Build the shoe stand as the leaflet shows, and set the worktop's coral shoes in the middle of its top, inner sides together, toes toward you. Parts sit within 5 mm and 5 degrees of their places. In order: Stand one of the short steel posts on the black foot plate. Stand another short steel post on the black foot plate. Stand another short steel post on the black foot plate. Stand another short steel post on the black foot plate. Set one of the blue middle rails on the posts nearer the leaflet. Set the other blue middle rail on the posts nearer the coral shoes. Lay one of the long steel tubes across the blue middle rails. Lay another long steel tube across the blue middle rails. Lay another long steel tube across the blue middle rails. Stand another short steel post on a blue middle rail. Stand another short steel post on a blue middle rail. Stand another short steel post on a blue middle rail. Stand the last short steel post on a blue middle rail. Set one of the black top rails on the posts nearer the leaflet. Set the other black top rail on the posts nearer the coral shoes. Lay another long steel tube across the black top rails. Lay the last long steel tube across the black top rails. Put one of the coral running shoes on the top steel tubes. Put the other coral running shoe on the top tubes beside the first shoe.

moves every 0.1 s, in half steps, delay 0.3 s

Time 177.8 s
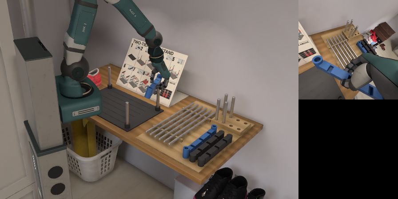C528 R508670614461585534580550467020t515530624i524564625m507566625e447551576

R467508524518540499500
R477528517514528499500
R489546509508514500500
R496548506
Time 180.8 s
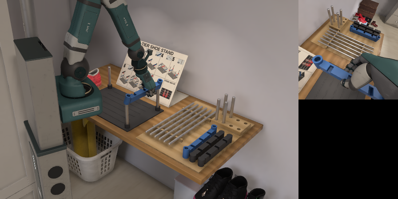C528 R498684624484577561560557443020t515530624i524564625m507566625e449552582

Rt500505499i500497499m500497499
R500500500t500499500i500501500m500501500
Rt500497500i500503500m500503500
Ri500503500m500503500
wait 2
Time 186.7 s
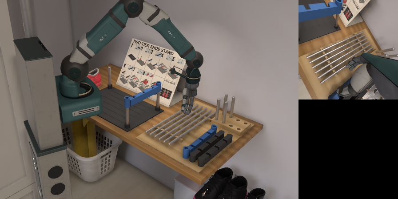C528 R543688581478580444529560574062t515508624i524585625m507586625e484570577

R519510479502452506500
R519510477502450506500
R519510477504450506500
R519510477504450506500
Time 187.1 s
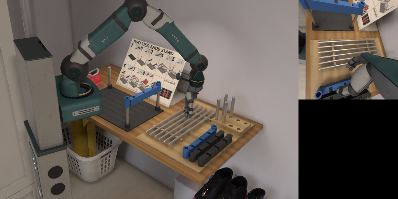C528 R548691576497579439496561579062t515508624i524585625m507586625e487574576

R519510475504450506500
R519510475506452506500
R519514477506452506500
R519522477506454506500
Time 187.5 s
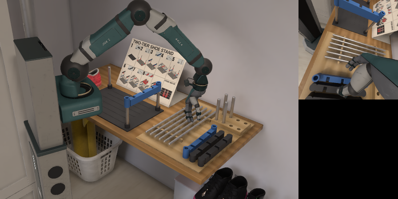C528 R553693570516581444464558573062t515508624i524585625m507586625e491577574

R515540483504466504500
R509558490502482502500
R502554498502492500500
R500540500
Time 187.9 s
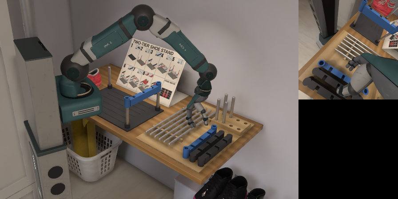C528 R558697565530584455438553558062t515508624i524585625m507586625e494581571

R500520500
R500506500
hold
R500498500500500500500
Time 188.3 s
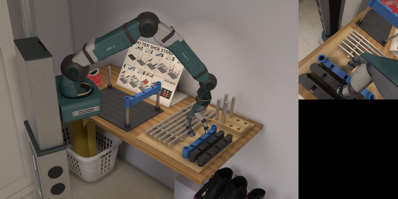C528 R559708565532585458434552555062t515508624i524585625m507586625e499588571

hold
R500500500
hold
hold
R510496495500498494500
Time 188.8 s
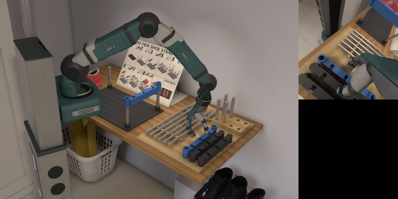C528 R559708565532585458435552555062t515508624i524585625m507586625e499588571

R522492491501494486500
R529490489501492484500
R527492489501492484500
R520502491501494488500
R510514495500496492500
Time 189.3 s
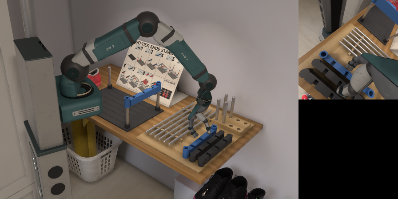C528 R562707564538583459437556554062t515508624i524585625m507586625e498587570

R504518498
R500514502
R494506506
R487504511
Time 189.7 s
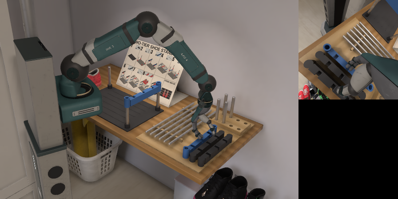C528 R566708562546580461439560551062t515508624i524585625m507586625e498587569

R485502513i500503500
R485502511i500504500m499502500
R492500508
R498496504i500505500
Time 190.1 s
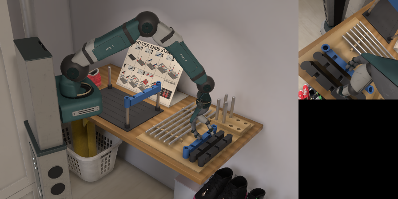C528 R565709564546580461439560551060t515508624i524583625m507584625e498587570

R500488500i500505500m500502500
R498480500i500504500m501500500
R498484500i500500501
Ri500498500
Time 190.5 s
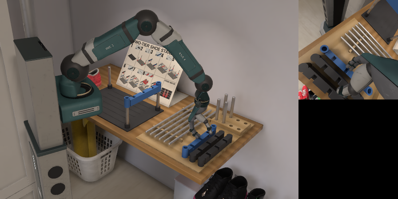C528 R563708565546580461439560551062t515508624i524586625m506586625e497586571

hold
hold
R494496502500502504500t500506500i500495500m500494500
R488494503500504508500t500512500i500488500m500488500
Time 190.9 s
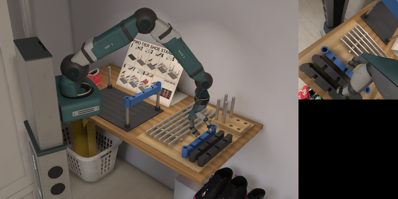C528 R563706565546580461439560551063t515508624i524586626m507586625e496584570

R484502503499506514500t500512500i500488500m500488500
R480510505499508516500t500503500i500499500m500499500
R482514505499508514500t501509498i500496499m499497499
R486510503499506512500t501500500i500498500m500499500
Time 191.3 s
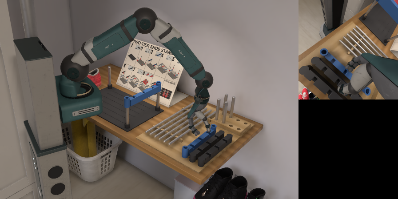C528 R561705565542581460438558552047t515516624i524578625m507577625e496584571

R492504502t501507499i500494499m500494499
R498502500500500502500t500499501i500499501m500498501
Rt500505500i500498500m500498500
Rt499498501i500501501m500501501
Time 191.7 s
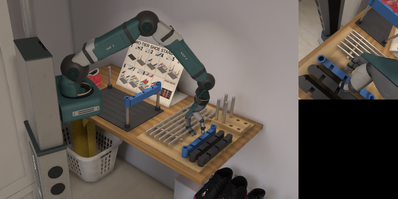C528 R557708566532585457435552555036t516522624i524573625m506574625e498587571

hold
Ri500501500
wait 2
R502516498
R504530496
R504536498
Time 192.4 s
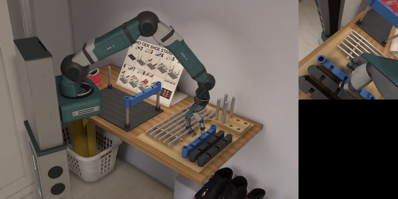C528 R557708566532585458435552555035t515522625i524572626m507572626e498587571

R502536500
R500534500
R498530500
R500516500
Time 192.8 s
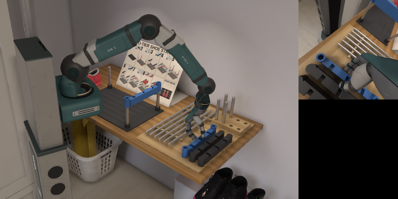C528 R558713566531585458435552555035t515522625i524572625m507572626e501591571

R500504500
hold
hold
Rt500506500i500495500m500494500
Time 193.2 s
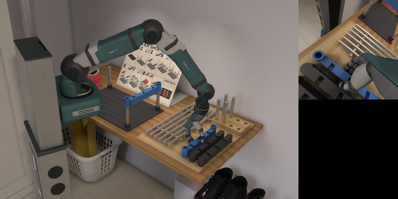C528 R558719566531585458435552555035t515522625i524572625m507572626e503595571

hold
Rt500506500i500495500m500494500
Rt500501500i500495500m500500499
Rt500503499i500499500m500498499
Rt501511497i500497499m500494498
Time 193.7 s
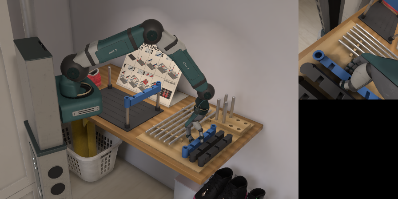C528 R558719566532585458435552555028t515525625i524568626m507569626e503595571

Rt501519495i499493498m499491498
Rt502523493i498489497m499488496
Rt501519494
Ri499490497
R500494500
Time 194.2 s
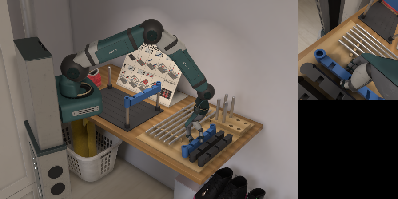C528 R558719566532585458435552555022t515529624i524566625m507567625e503595571

R500482500i499490497
R500466500
R498454500500502500500
R500438500
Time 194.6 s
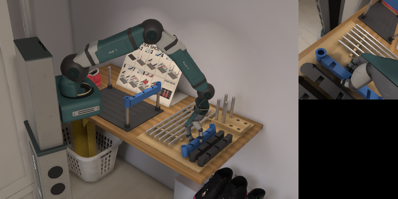C528 R558719566532585458435552555020t515530624i524566625m506566625e503595571

R500420500
R500408500
R500402500
R496400504
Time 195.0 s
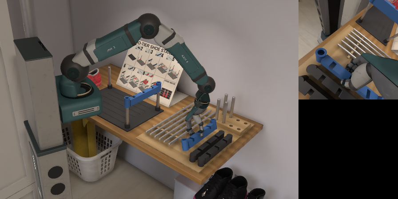C528 R558709566531585457435552555020t515530624i524566625m506566625e499588571

R487402511500502500500
R468414528498504500500
R447434547498506500500
R433458561496506500500
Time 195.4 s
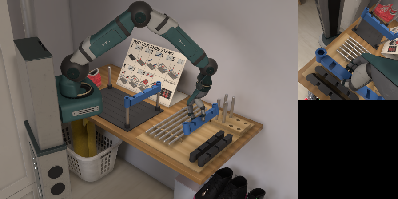C528 R557688566532585457435552555020t515530624i524566625m506566625e490577571

R422482568496506500500
R420496570496506500500
R418500570496506500500
R418500568496504500500
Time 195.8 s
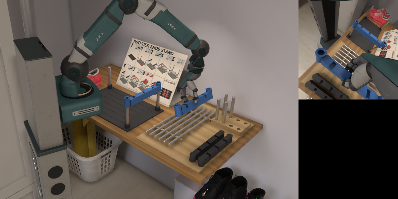C528 R547673575531584455437554557020t515531624i524566625m506566625e478565575

R418502568496502500500
R418502568
R420502568496500498500
R421502566498498498500
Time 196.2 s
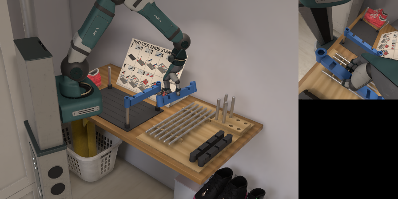C528 R529672591530582452440556558020t515531624i524566625m506566625e467559580

R419502566498496498500
R419502566498494498500
R423500566498494498500
R423500566498494498500
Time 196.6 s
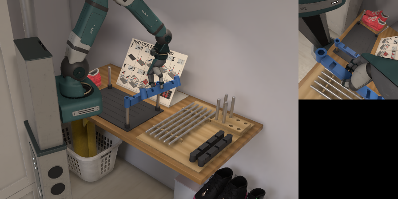C528 R511672607531581450441558556020t515531624i524566625m506566625e457555585

R421502566498492498500
R420502568498492498500
R422502568498492498500
R422502568498492498500
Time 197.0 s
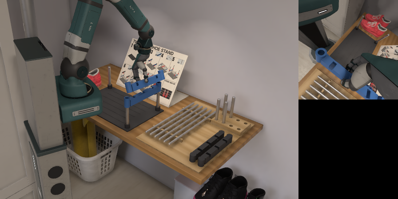C528 R493672622535579450440560552020t515531624i524566625m506566625e449554590

R422502568500494496500
R422502568500496496500
R422502568500496496500
R422502570500496498500
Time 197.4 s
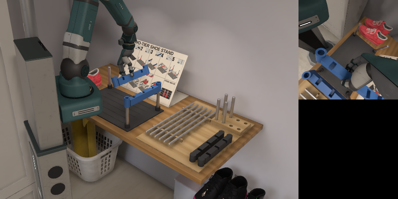C528 R475672637539578451437562547020t515531624i524566625m506566625e442554595

R422502570500498496500
R422502570
R422502572500502496500
R422502572500504496500t502517495i498489497m500489496
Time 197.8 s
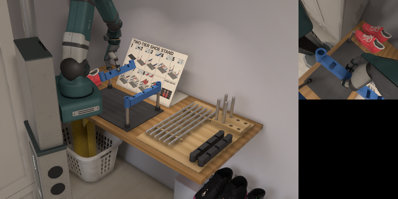C528 R457672653543576452438564545020t515531624i524566625m506566625e436556603

R422502572502504496500
R422502572502506496500
R420504572502508496500
R433516561502508498500
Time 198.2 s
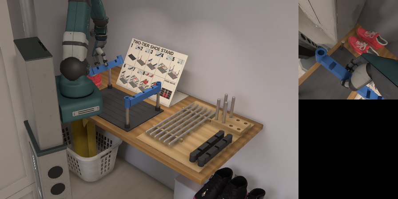C528 R439672668544575451440566546020t515531624i523566625m506566625e430561613

R454536544502506498500
R475546525
R489544511
R498530504
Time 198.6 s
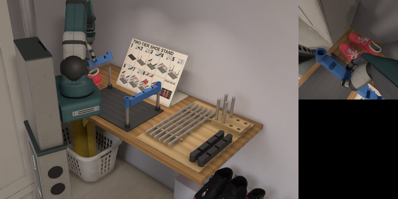C528 R422673682543574449444566549020t515530624i523565625m507566625e423568623

R502514500
hold
hold
hold
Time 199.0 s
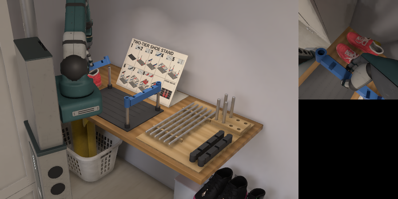C528 R419682686543574449444567550020t515530624i523565625m507566625e421573628

hold
R500500498
R500502498502498500500
R500506498
R500508498
R500508500
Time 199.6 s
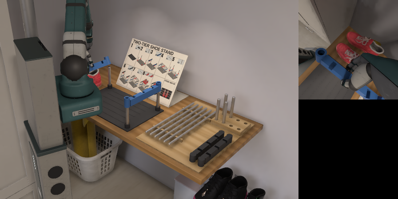C528 R419682686543575449444566550020t515530624i523565625m507566625e421573628

R500508500
R500506500
R500506498
R504502496
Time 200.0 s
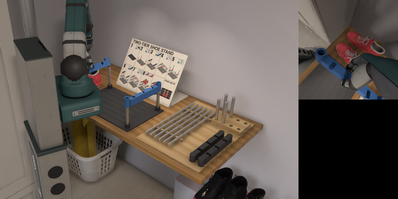C528 R419684686543575450444566550020t515530624i523565625m507566625e421574629

R506500494
R506500494
R506500494
R504504496
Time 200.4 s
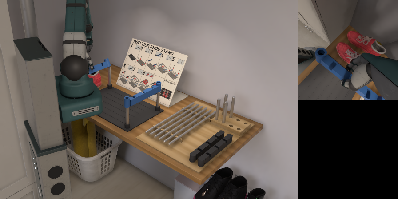C528 R419685685543575450444566550020t515530624i523565625m507566625e421574629

R502506498
hold
R500502498
hold
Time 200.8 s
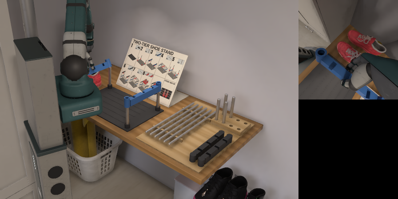C528 R421686684543575450444566550020t515530624i523565625m507566625e422574629

hold
R500500498t502513497i500492498m499492497
R500496498t501504499i500497499m500497499
R500490498t500499500i500501500m500501500
R500484500t500497500i499503500m500503500
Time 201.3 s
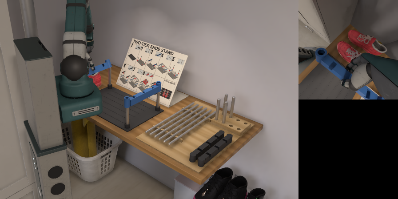C528 R421686684543575450444566550020t515530624i523565625m507566625e422574629

R498480502
R498480502
R502488498
R506496492
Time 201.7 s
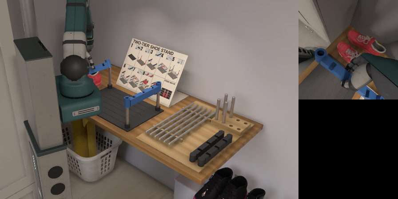C528 R421684684543575450444566550026t515528624i523568625m507569626e422573628

R511500491
R508500492t500499500i501500500
R500502500
R494502506
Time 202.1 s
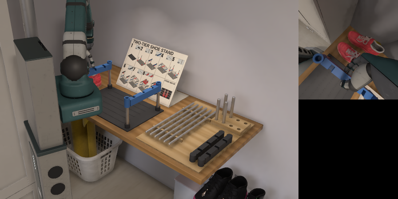C528 R421682684543575450444566550027t515527624i523568625m507569626e422572627

R490498507
R489490509
R492474508
R494460504t500499500
